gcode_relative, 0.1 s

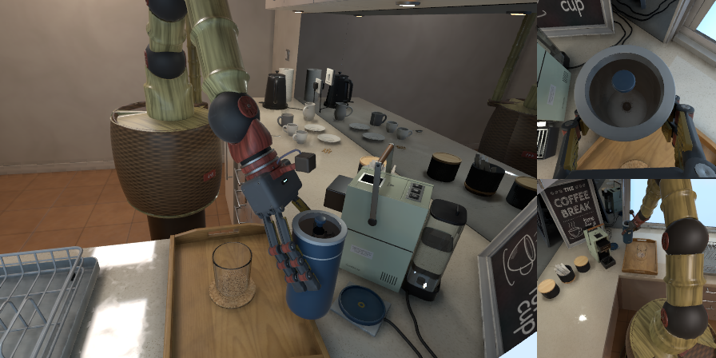R 745 -344 166, 61 0 -79, 0 -100 0, 81. Camera 856 -714 520, -44 77 -47, 85 52 5

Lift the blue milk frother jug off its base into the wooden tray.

G91 G1 X-11.6 Y-14.1 Z-1.0 A0.4 B-0.1 C-1.9 S59.9
